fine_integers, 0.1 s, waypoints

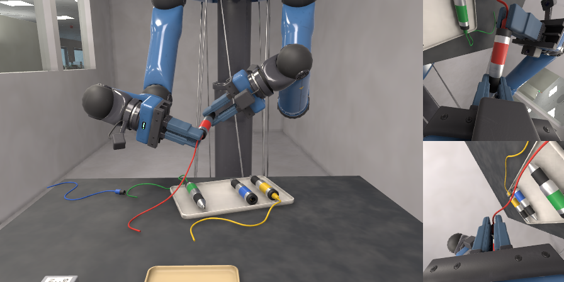R 569 -59 1005, 7 94 -33, -31 -30 -90, 10. L 468 -34 1036, -14 -82 -55, 16 -57 81, 19. Camera 1213 42 1158, -97 -10 -24, -10 99 -1
56858,-5914,100547,-18803,3467,1489,1011,46791,-3427,103594,21660,925,-2481,1886

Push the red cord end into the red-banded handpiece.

56847,-5902,100545,-18808,3482,1474,2411,46763,-3456,103700,21639,873,-2488,0
